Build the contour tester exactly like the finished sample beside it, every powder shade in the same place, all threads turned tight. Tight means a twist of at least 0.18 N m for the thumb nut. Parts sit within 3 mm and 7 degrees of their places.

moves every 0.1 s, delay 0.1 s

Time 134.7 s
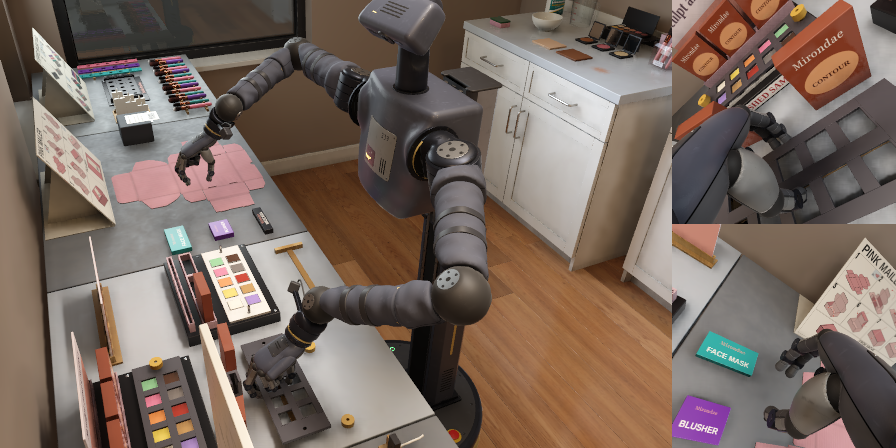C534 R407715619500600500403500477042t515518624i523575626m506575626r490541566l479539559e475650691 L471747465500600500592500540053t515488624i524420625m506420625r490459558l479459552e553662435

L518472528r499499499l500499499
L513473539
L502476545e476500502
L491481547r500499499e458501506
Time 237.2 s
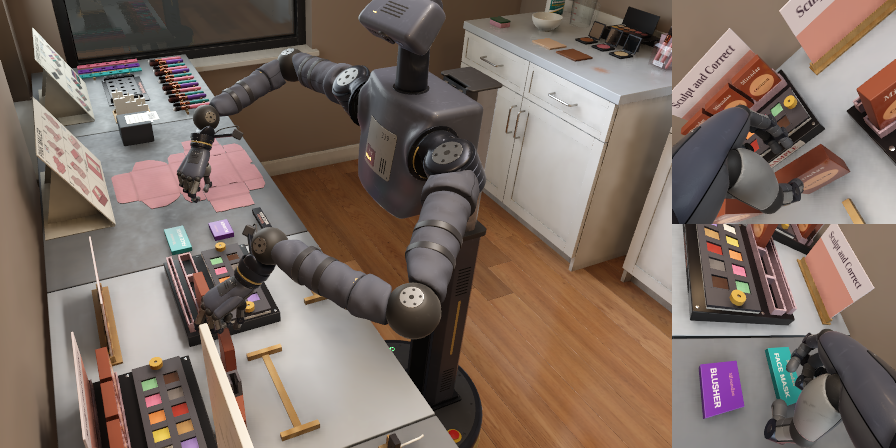C534 R409728614500600500472500404021t517522607i517572608m506544574r490540566l479539560e471658688 L445724481500600500594500534032t516475623i523429625m506427624r490460565l479461559e535677443

L500502500r500500501l500500501
L500510500
L500518500
L500520500
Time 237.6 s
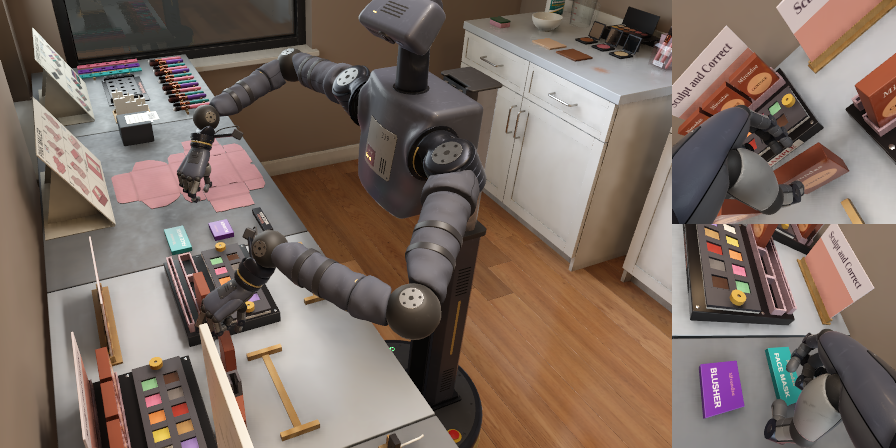C534 R409728614500600500472500404021t517522607i517572608m506544574r490540566l479539560e471658688 L445727481500600499594500534041t515481624i523425626m506425625r490460566l479461560e535678443

L500518499e501504501
L500511500
L500503500
hold
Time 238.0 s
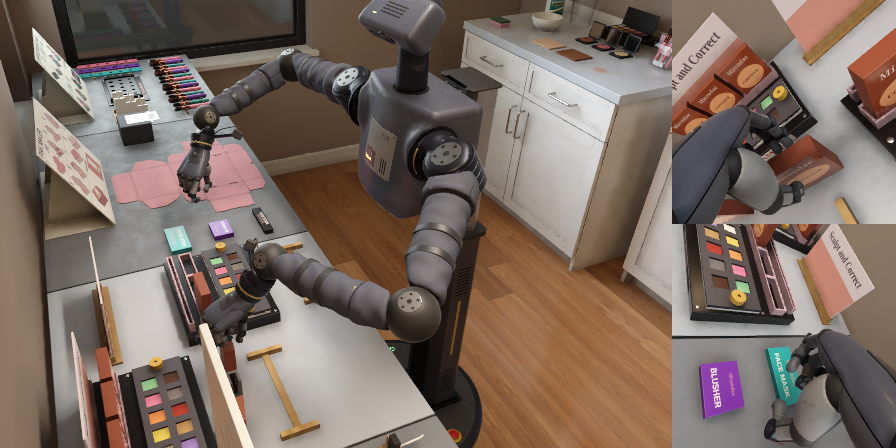C534 R409728614500600500472500404021t517522607i517572608m506544574r490540566l479539560e471658688 L445733481500600500594500534041t515481624i523425626m506425625r490460566l479461560e536680444

hold
Lt500491500i500510500m500509500
Lt500487500i500514500m500512500
Lt500488500i500514499m500513499
Lt500491500m500506499
